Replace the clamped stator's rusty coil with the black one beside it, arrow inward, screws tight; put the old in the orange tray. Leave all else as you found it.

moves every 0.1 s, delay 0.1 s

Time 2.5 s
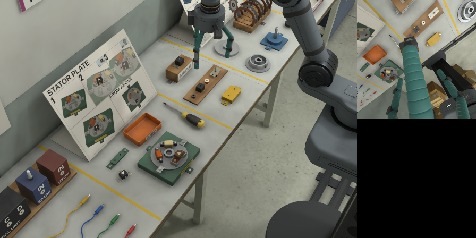C547 R526753563501600500553500585128e578669539

hold
B500503499
B500512496
B501524492
B502536487
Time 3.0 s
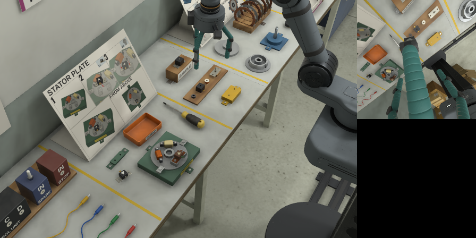C547 R525753561500600499554500584128e576669536

B501546484
B500554481
B500560479
B499564477
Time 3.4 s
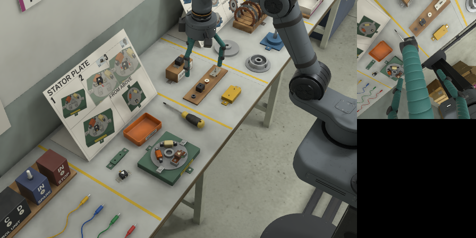C547 R516753549501600499558500581128e566669522

B498565477
B497564478
B496561479
B495555481
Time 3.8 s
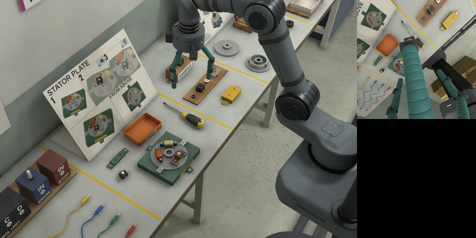C547 R506753534501600500564500577128e554669503

B495546483
B496537487
B497526490
B498514495
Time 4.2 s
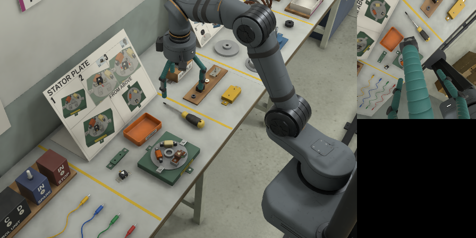C547 R500753524501600500567500574128e547669492

hold
hold
hold
hold
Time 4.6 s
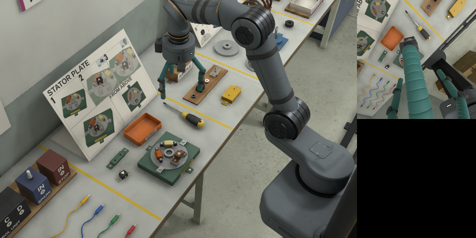C547 R501753525501600499567500574128e547669491

hold
hold
hold
R507509505501503503460
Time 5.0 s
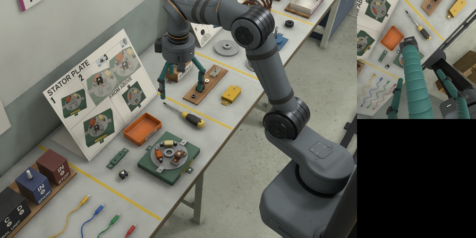C547 R500753524501600500567500574128e547669491

R515517511502506507460
R527521520502510514460
R536521527502513520460
R537513527499514524460
